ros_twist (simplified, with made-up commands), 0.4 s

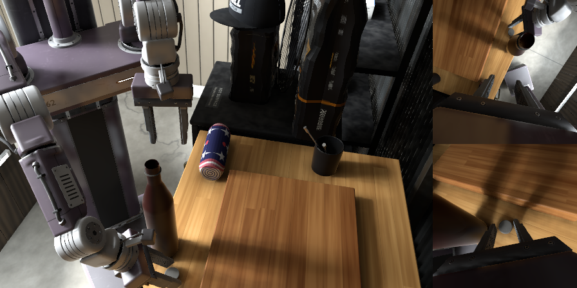R 585 -24 20, 10 55 -83, 98 -18 0, 45. L 436 71 272, 0 0 -100, -56 -83 0, 55. Camera 1013 -172 818, -62 39 -68, 53 85 0

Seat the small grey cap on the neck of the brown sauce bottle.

right_twist: {linear: {x: 0.001, y: 0.001, z: 0.000}, angular: {x: 0.00, y: 0.01, z: 0.00}}
right_gripper: {position: 0.000}
left_twist: {linear: {x: 0.000, y: 0.000, z: 0.000}, angular: {x: 0.00, y: 0.00, z: 0.00}}
left_gripper: {position: 0.055}
